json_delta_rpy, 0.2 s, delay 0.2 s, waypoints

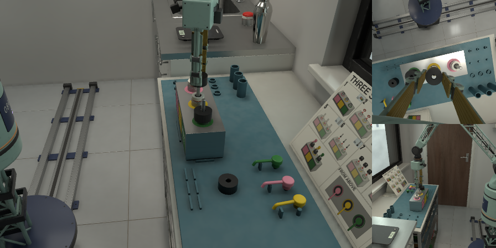R 751 -197 230, 0 0 -100, 53 85 0, 55. Base. Camera 413 -1088 716, 26 77 -58, 95 -31 0

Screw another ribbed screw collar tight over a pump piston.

{"arm": {"position": {"x": -1.0, "y": -0.9, "z": -24.3}, "rotation": {"roll": -0.1, "pitch": -0.1, "yaw": -0.1}, "grip": 0.25}, "base": {"forward": 0.2, "left": 0.6, "turn_left": 0.0}}
